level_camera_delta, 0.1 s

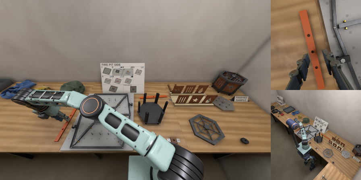R -511 591 327, 0 99 14, 100 0 2, 38. Base. Camera 1512, 0 69 73, 100 0 0

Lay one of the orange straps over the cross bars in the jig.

R498506502500501503500
